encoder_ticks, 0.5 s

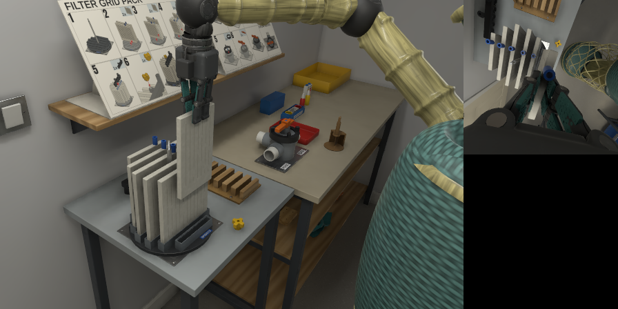R joints 123 4 89 90 -57 -91 -21, 570 257 393, 1 0 -100, -95 -30 -1, 13. Torso joints 620. Camera -89 699 734, 66 -56 -49, -62 -78 6
3450,2090,3061,3070,1397,1008,1806,13,620

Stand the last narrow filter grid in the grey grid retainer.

3393,2093,3008,3142,1337,1091,1844,0,621
